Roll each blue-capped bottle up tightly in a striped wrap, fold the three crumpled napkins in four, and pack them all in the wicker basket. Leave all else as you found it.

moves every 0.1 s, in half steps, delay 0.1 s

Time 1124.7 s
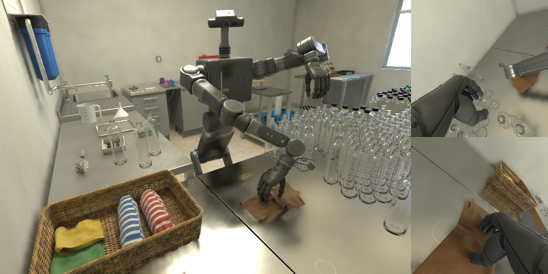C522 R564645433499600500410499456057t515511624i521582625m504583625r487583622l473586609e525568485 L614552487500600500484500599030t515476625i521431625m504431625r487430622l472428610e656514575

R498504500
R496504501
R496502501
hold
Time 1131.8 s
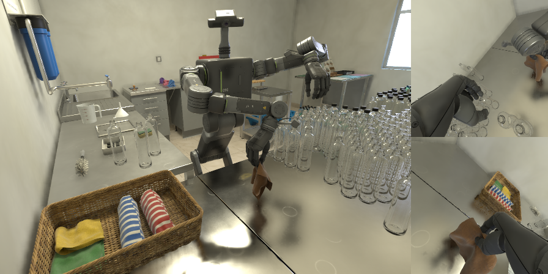C522 R550608439506600503417507445000t515547622i518558626m504554624r487550622l473552609e492546461 L614552487500600500484500599030t515476625i521431625m504431625r487430622l472428610e656514575

hold
hold
hold
hold
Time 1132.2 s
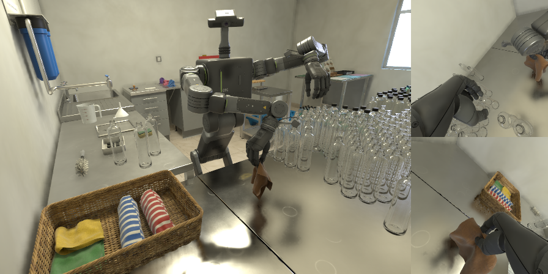C522 R550608439506600503417507445000t515547622i518558626m504554624r487550622l473552609e492546462 L614552487500600500484500599030t515476625i521431625m504431625r487430622l472428610e656514575

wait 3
R494494499500496500500
R489490496500490500500e491484496
R484484493502484500500e482470493
R480480490502480498500e470466492
R477476488502478498500
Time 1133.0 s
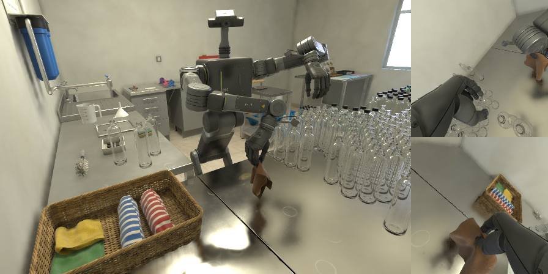C522 R548607438505600504420507440000t515547622i518558626m504554624r487550622l473552609e490543461 L614552487500600500484500599030t515476625i521431625m504431625r487430622l472428610e656514575

R475474487500476500500
R475470487500474500500
R475474487502472500500
R474472485502472498500
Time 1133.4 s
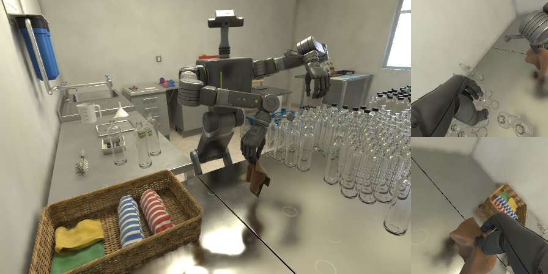C522 R544602436505600506431508428000t515546622i517558626m504554624r487550622l473552609e482538460 L614552487500600500484500599030t515476625i521431625m504431625r487430622l472428610e656514575

R475474487502474498500
R475472487502474500500
R475474487500472500500
R475472487500472500500
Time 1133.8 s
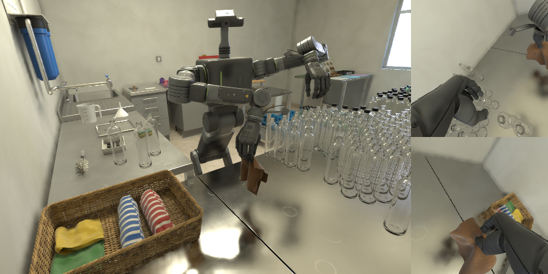C522 R539597433505600508446509417000t515546622i517558626m504554624r487550622l473552609e473534459 L614552487500600500484500599030t515476625i521431625m504431625r487430622l472428610e656514575

R475474487502474498500
R477474488502476498500
R480478490500478498500e462480506
R484480493500482500500e475482505
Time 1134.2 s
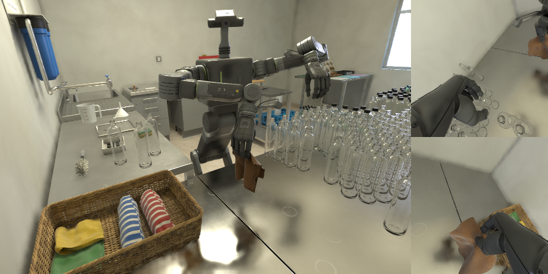C522 R535592430504599509462510408000t515546622i517558626m504554624r487550622l473552609e464532460 L614552487500600500484500599030t515476625i521431625m504431625r487430622l472428610e656514575

R489484494500486500500
R493490497
hold
hold
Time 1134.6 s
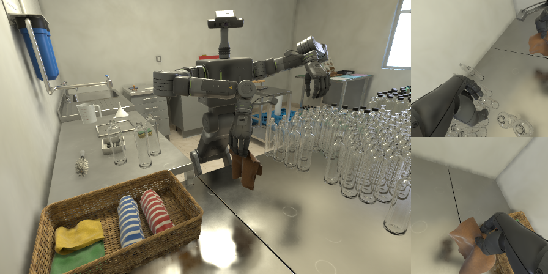C522 R532589428503599510472510405000t515546622i517558626m504554624r487550622l473552609e460529461 L614552487500600500484500599030t515476625i521431625m504431625r487430622l472428610e656515575

hold
hold
hold
hold
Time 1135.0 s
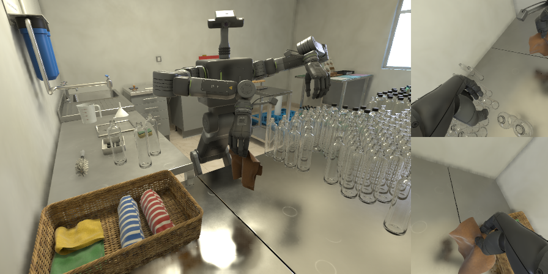C522 R532589428503599510472510405000t515546622i517558626m504554624r487550622l473552609e460529461 L614552487500600500484500599030t515476625i521431625m504431625r487430622l472428610e656515575

R500498502
hold
hold
R498498502
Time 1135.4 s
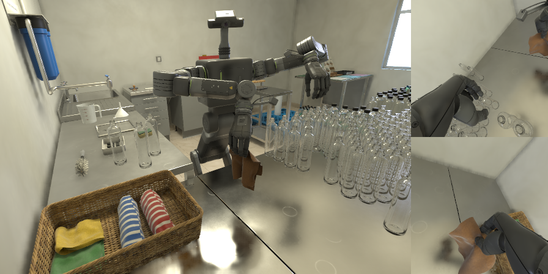C522 R533589428503599510471510405000t515546622i517558626m504554624r487550622l473552609e460529461 L614552487500600500484500599030t515476625i521431625m504431625r487430622l472428610e656515575

hold
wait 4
B503500506
B510499521
B518498538
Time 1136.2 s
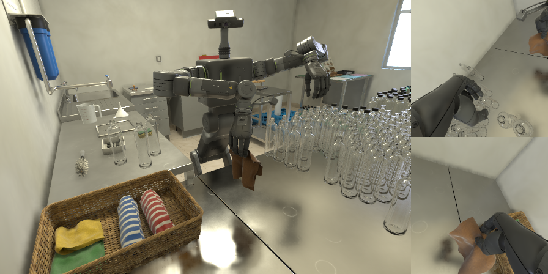C522 R533589428503599510472510405000t515546622i517558626m504554624r487550622l473552609e461529460 L614552487500600500483500599030t515476625i521431625m504431625r487430622l472428610e656515575

B523497550
B524497549
B519498538
B510499520
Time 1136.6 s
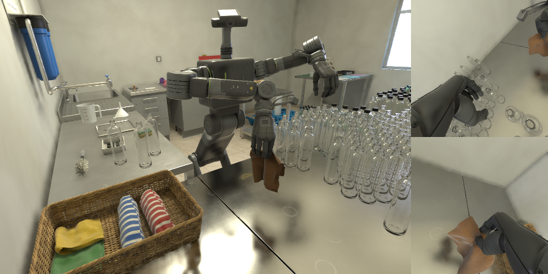C522 R554590422502599510484510402000t515546622i517558626m504554624r487550622l473552609e478529445 L627552491500600500471500596030t515476625i521431625m504431625r487430622l472428610e657515584

hold
hold
hold
hold
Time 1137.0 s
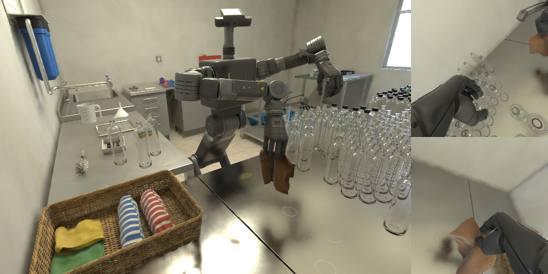C522 R560589421501600510488510401000t515546622i517558626m504554624r487550622l473552609e483529441 L630552493500600500467500594030t515476625i521431625m504431625r487430622l472428610e658515586

hold
hold
hold
hold
